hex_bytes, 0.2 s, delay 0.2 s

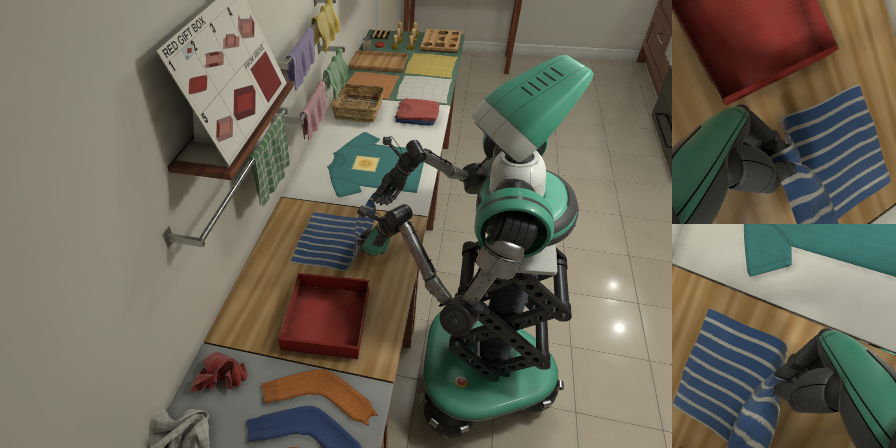R 75 1163 1371, -65 55 -53, 2 71 71, 0, tips 14 46 123, 22 52 126, 2 47 124, -12 47 122, -28 49 110. L 19 1163 1173, -30 54 79, 33 -71 62, 0, tips 15 -42 124, 22 -51 126, 4 -46 125, -12 -47 121, -28 -49 110. Base. Camera 1303, -4 68 73, 100 6 0

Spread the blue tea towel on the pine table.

6BE8918207E57B785EFFF8008008008008008008008008008008008008008008006BB76181E8227AD7B0FED800800800800800800800800800800800800800800800800800800
